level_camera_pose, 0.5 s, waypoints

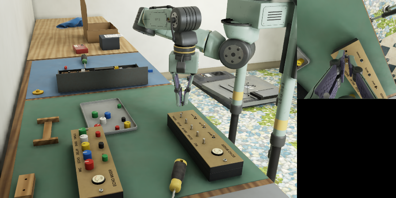R 104 388 888, 0 100 0, 97 0 -22, 7. Base. Camera 487, 0 40 92, 100 1 0
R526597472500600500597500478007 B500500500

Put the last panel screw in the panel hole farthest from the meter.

R526599472500600500597500478000
